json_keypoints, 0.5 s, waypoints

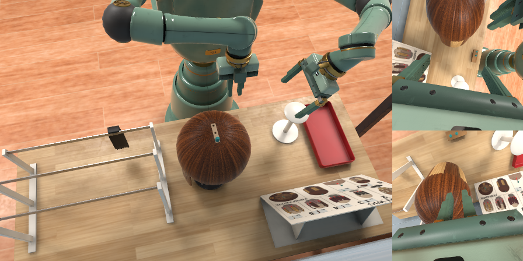R 436 -8 396, 21 -2 -98, 6 100 -1, 19. L 515 137 443, 0 -50 -87, -100 0 0, 110. Base. Camera 920 -231 1205, -42 9 -90, 20 98 0
{"right": {"points": [411.2, -5.6, 513.0, 434.7, -27.1, 395.7, 437.0, 11.8, 395.5]}, "left": {"points": [514.2, 196.1, 547.4, 449.6, 136.7, 442.8, 579.6, 136.7, 443.4]}, "base": [0.0, 0.0, 0.000]}

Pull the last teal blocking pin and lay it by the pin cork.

{"right": {"points": [500.5, -57.6, 558.0, 522.1, -81.1, 440.7, 527.3, -42.4, 440.4]}, "left": {"points": [514.4, 195.9, 547.3, 449.8, 136.6, 442.8, 579.8, 136.5, 443.3]}, "base": [0.1, 0.2, 0.000]}
